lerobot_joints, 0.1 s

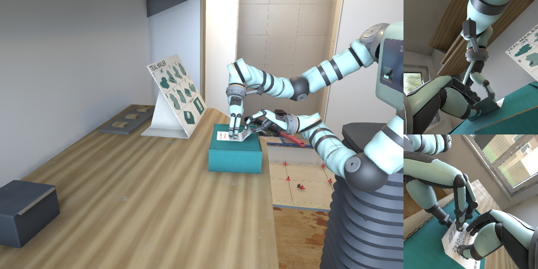R joints 55 16 -28 78 93 -98 -14, 526 3 81, 6 1 -100, 6 100 1, 30, tips 13 17 104, 18 60 105, 4 60 105. L joints 36 8 -65 96 -27 -115 133, 484 -1 99, 86 11 -50, -44 -32 -83, 7, tips 13 -25 106, 22 -42 105, 4 -48 105. Torso joints 275. Base. Camera 503 919 416, 13 -93 -35, -99 -14 0
{"right_j1.pos": 55.3, "right_j2.pos": 16.1, "right_j3.pos": -28.3, "right_j4.pos": 77.5, "right_j5.pos": 93.0, "right_j6.pos": -97.7, "right_j7.pos": -13.8, "right_grip.pos": 38, "right_thumb_x.pos": 13.0, "right_thumb_y.pos": 17.2, "right_thumb_z.pos": 104.3, "right_index_x.pos": 17.6, "right_index_y.pos": 60.2, "right_index_z.pos": 105.1, "right_middle_x.pos": 3.7, "right_middle_y.pos": 60.3, "right_middle_z.pos": 105.0, "left_j1.pos": 36.5, "left_j2.pos": 8.2, "left_j3.pos": -65.3, "left_j4.pos": 95.7, "left_j5.pos": -27.2, "left_j6.pos": -114.9, "left_j7.pos": 132.7, "left_grip.pos": 9, "left_thumb_x.pos": 12.9, "left_thumb_y.pos": -24.9, "left_thumb_z.pos": 106.0, "left_index_x.pos": 22.1, "left_index_y.pos": -41.8, "left_index_z.pos": 105.4, "left_middle_x.pos": 4.0, "left_middle_y.pos": -47.6, "left_middle_z.pos": 105.0, "t1.pos": 275.0, "forward.pos": 0.0, "left.pos": 0.0, "turn_left.pos": 0.0}

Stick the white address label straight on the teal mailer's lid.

{"right_j1.pos": 54.9, "right_j2.pos": 16.0, "right_j3.pos": -28.3, "right_j4.pos": 77.3, "right_j5.pos": 92.5, "right_j6.pos": -97.3, "right_j7.pos": -14.6, "right_grip.pos": 36, "right_thumb_x.pos": 12.0, "right_thumb_y.pos": 19.2, "right_thumb_z.pos": 104.3, "right_index_x.pos": 18.5, "right_index_y.pos": 61.1, "right_index_z.pos": 105.2, "right_middle_x.pos": 3.7, "right_middle_y.pos": 60.5, "right_middle_z.pos": 105.1, "left_j1.pos": 36.6, "left_j2.pos": 8.0, "left_j3.pos": -65.0, "left_j4.pos": 96.8, "left_j5.pos": -27.0, "left_j6.pos": -115.2, "left_j7.pos": 131.7, "left_grip.pos": 30, "left_thumb_x.pos": 12.8, "left_thumb_y.pos": -17.9, "left_thumb_z.pos": 104.0, "left_index_x.pos": 21.1, "left_index_y.pos": -57.8, "left_index_z.pos": 105.4, "left_middle_x.pos": 4.0, "left_middle_y.pos": -59.6, "left_middle_z.pos": 105.0, "t1.pos": 274.8, "forward.pos": 0.0, "left.pos": -0.2, "turn_left.pos": 0.0}
